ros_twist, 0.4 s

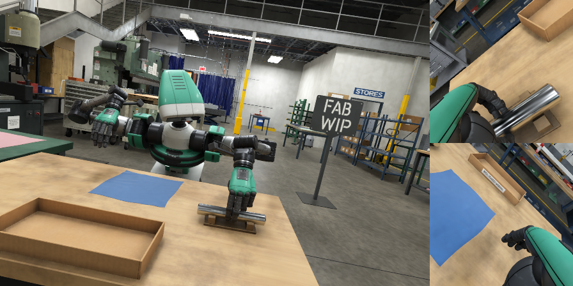R 464 -197 965, 2 0 -100, 98 18 2, 96, tips 15 -12 123, 21 106 124, 4 106 125, -13 107 122, -28 104 102. L 709 321 884, -3 0 -100, -100 -5 3, 27, tips 16 -25 124, 24 -67 125, 7 -67 125, -10 -40 61, -21 -40 55. Base. Camera 1367 283 1202, -98 -6 -18, -9 98 16

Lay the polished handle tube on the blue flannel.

right_twist: {linear: {x: 0.000, y: 0.000, z: 0.000}, angular: {x: 0.00, y: 0.00, z: 0.00}}
right_gripper: {position: 0.096}
right_thumb: {thumb_x: 0.000, thumb_y: 0.000, thumb_z: 0.000}
right_index: {index_x: 0.000, index_y: 0.000, index_z: 0.000}
right_middle: {middle_x: 0.000, middle_y: 0.000, middle_z: 0.000}
right_ring: {ring_x: 0.000, ring_y: 0.000, ring_z: 0.000}
right_little: {little_x: 0.000, little_y: 0.000, little_z: 0.000}
left_twist: {linear: {x: -0.025, y: -0.050, z: 0.102}, angular: {x: 0.00, y: 0.00, z: -0.01}}
left_gripper: {position: 0.012}
left_thumb: {thumb_x: 0.000, thumb_y: 0.000, thumb_z: 0.000}
left_index: {index_x: 0.000, index_y: 0.000, index_z: 0.000}
left_middle: {middle_x: 0.000, middle_y: 0.000, middle_z: 0.000}
left_ring: {ring_x: 0.001, ring_y: -0.002, ring_z: -0.007}
left_little: {little_x: 0.001, little_y: -0.002, little_z: -0.005}
cmd_vel: {linear: {x: 0.000, y: 0.000}, angular: {z: 0.000}}
